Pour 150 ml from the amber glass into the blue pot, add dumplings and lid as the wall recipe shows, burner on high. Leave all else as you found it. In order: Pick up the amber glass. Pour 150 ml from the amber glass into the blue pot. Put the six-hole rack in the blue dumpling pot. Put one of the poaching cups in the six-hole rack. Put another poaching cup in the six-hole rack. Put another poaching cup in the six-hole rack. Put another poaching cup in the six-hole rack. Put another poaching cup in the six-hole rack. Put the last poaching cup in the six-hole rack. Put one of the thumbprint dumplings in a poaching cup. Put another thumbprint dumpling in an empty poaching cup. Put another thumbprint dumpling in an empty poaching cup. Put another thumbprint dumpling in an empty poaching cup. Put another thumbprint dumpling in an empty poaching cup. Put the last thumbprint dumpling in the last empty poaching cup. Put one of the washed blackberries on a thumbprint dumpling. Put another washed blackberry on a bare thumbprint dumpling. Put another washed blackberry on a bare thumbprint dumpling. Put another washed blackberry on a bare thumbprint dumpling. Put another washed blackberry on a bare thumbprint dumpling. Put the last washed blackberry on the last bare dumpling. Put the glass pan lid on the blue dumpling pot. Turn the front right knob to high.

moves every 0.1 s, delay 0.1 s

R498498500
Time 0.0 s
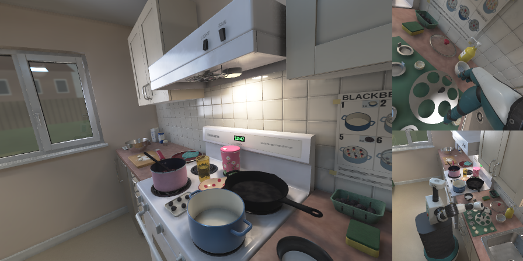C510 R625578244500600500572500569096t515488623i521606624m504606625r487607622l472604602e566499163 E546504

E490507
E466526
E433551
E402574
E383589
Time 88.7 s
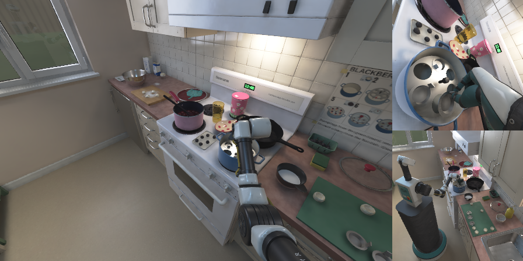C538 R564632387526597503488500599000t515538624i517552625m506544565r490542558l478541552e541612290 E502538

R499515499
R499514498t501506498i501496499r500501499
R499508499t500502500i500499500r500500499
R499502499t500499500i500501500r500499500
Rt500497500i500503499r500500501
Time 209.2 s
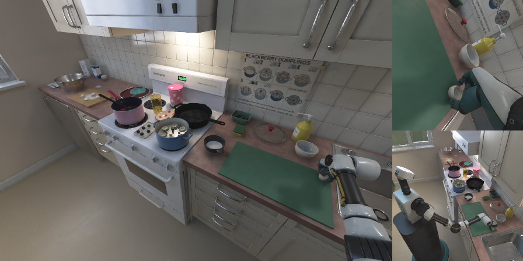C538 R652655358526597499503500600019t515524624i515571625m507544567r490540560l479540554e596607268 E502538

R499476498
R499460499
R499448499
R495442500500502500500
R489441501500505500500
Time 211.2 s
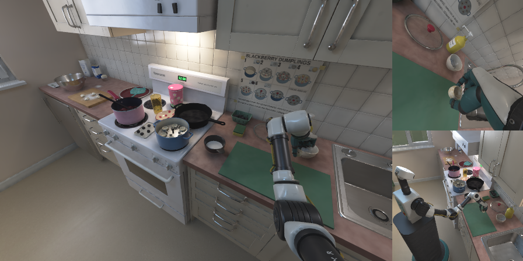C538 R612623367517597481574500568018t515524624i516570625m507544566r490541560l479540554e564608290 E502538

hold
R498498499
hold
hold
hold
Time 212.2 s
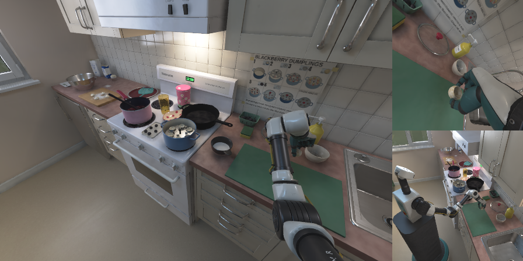C538 R611623368518597482573499568018t515524624i516570625m507544566r490541560l479540554e564608290 E502538

B519538562
B520541567
B521543571
B520543571
B520542570
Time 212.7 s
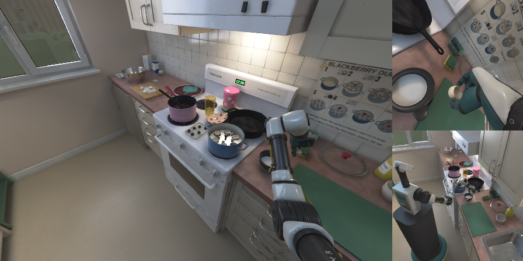C539 R611623367518596481573499568018t515524624i516570625m507544566r490541560l479540554e567608286 E502538

B518538563
B516531553
B513525543
B509517529
B505509515
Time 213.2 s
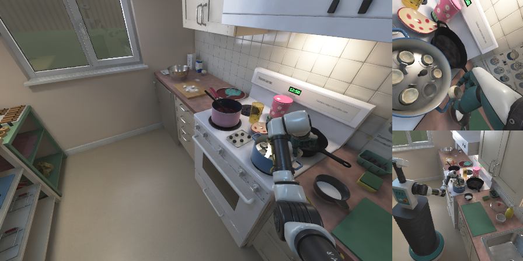C539 R613623367519596481574499568018t515524624i516570625m507544566r490541560l479540554e567608287 E502538

hold
hold
hold
Rt501505500i500495499l500500499
hold
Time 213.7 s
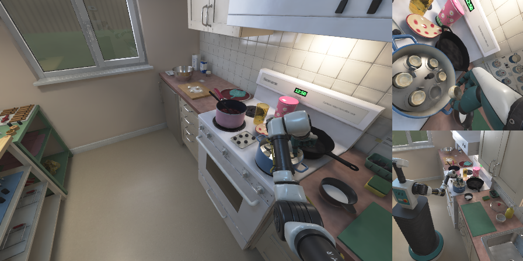C538 R612623367518597481574499568018t515524624i516570625m507544566r490541560l479540554e564608290 E502538

hold
hold
hold
R500500499
R499509501
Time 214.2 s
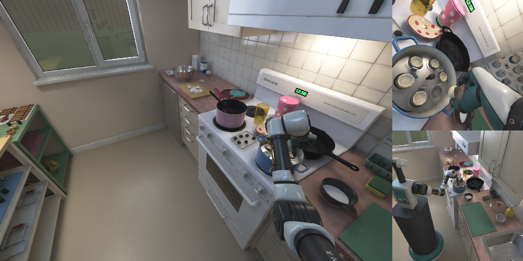C538 R612623368518597481574499568017t516525625i515570625m507544566r490541559l479540553e564608290 E502538

R497519504
R497527504500500501500
R498530503
R499525501
R499518499
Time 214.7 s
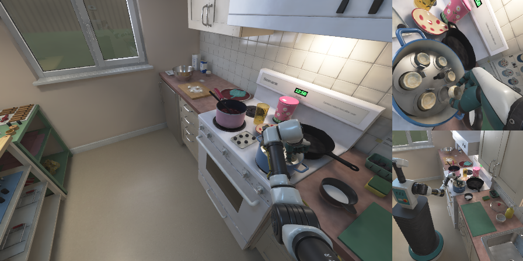C538 R612634369517597481574500568017t516525625i515570625m507544566r490541559l479540553e563610289 E502538

R499514498
R499513498t500504499
R499507499t500501500i500498500
Rt500499500i500501500
Rt500497500i500503500
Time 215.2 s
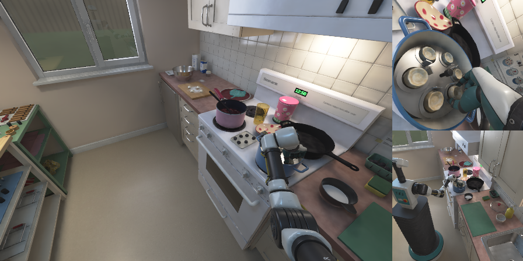C538 R612643370517597481573500568018t516524625i515570625m507544566r490541559l479540553e562612287 E502538

Rt500495500i500505500
Rt500492500i500508500m500500504r500500502l500500502
Rt500494500i500505500m500500506
Rm500500506
Rr500500502l500500502
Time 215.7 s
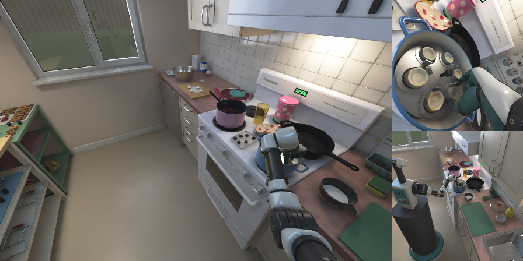C538 R612643370517597481573500568030t515516625i515578625m507543571r490541561l478540555e562612287 E502538

Rm500500502
Rr500500502l500500502
Rr500500502l500500502
hold
Rr500500502
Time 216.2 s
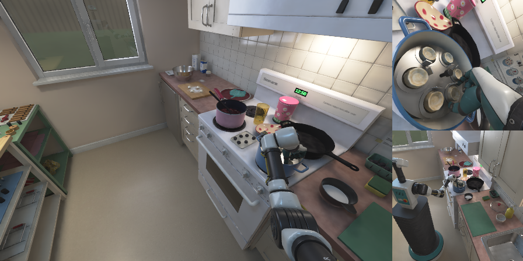C538 R612643370517597481573500568030t515516625i515578625m507543574r490541564l478540558e562612287 E502538

hold
Rr500499501l501499501
hold
hold
R500498499
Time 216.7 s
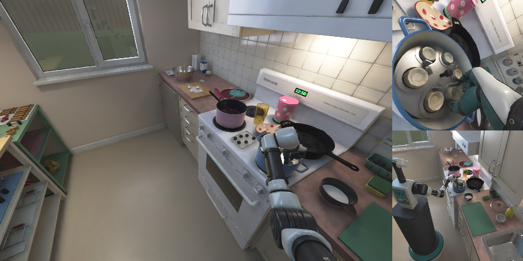C538 R612643370517597481573500568030t515516625i515578625m507543574r490540566l479539559e562612287 E502538

hold
hold
hold
R499483499
R497468499
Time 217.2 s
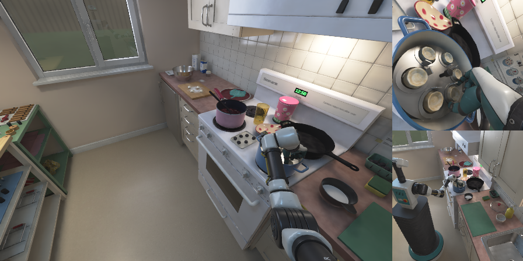C538 R612642369517597481573500568030t515516625i515578625m507543574r490540566l479539559e562612287 E502538

R491455502501497501500
R481455506501493502500t499505500i500495500
R466467513502485505500
R453485518503479507500t500505500i500495500
R446496521504476508500t500502500i500499500
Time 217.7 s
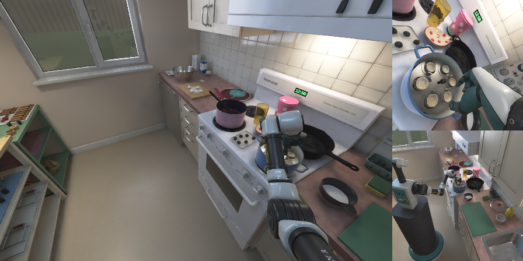C538 R602624374515598486562502578024t515520625i515574625m507543574r490540566l479539559e560608291 E502538

R445498522504475509500t501506499i501495499m500500499r500500498l500500499
R445498522505475509500t500502500i500498500m499500500r499500500l500500501
R447498521505476509500t500505499i500495499m500500498r500500499l500500499
R456499517504480507500t500501500i500500501m500500501r500500501l500500501
R466498513503485505500t500499500
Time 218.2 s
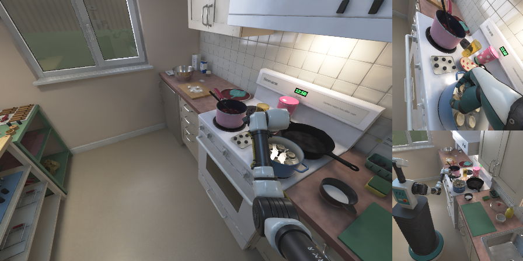C538 R574624386504600498523501597017t515525624i515569625m506543572r490540565l479539559e551608293 E502538

R481499507502492503500i500502501
R492498502501497502500
R499498499
hold
hold
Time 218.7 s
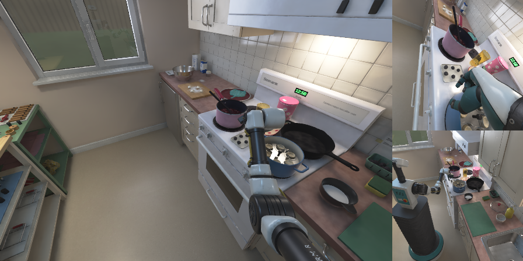C538 R568624389500600500513500599019t515523624i515571626m507543574r490540566l479539560e549607294 E502538

B502501499
B506505496
B512510492
B520515488
B526520485
